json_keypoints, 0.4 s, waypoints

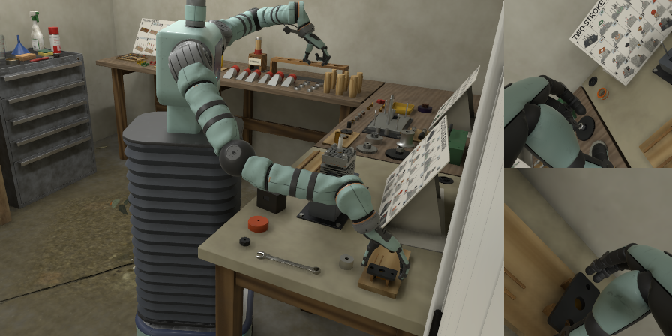R 545 -556 45, 0 0 -100, 91 -41 0, 75, tips 13 -5 104, 18 83 105, 3 83 106. L 418 219 365, 0 0 -100, -91 42 0, 25, tips 14 -14 91, 13 -65 92, 5 -37 62. Base. Camera 257 -1465 694, -3 91 -41, 100 5 3
{"right": {"points": [545.4, -556.8, 164.7, 502.0, -537.2, 44.8, 588.6, -575.7, 44.6], "thumb": [13.0, -4.5, 104.5], "index": [17.9, 82.9, 105.2], "middle": [3.4, 82.9, 105.5]}, "left": {"points": [418.5, 219.4, 484.8, 398.0, 228.4, 364.8, 438.8, 209.4, 364.8], "thumb": [13.7, -13.5, 90.7], "index": [13.4, -65.3, 91.5], "middle": [5.4, -37.0, 62.0]}, "base": [0.0, 0.0, 0.000]}

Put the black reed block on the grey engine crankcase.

{"right": {"points": [545.3, -556.5, 161.6, 501.8, -537.1, 41.6, 588.5, -575.7, 41.5], "thumb": [12.9, -3.6, 104.4], "index": [17.9, 83.0, 105.2], "middle": [3.4, 83.1, 105.5]}, "left": {"points": [418.6, 219.6, 484.8, 397.8, 228.4, 364.8, 438.9, 209.4, 364.8], "thumb": [13.8, -13.5, 91.1], "index": [13.4, -65.4, 91.5], "middle": [5.4, -36.5, 61.3]}}
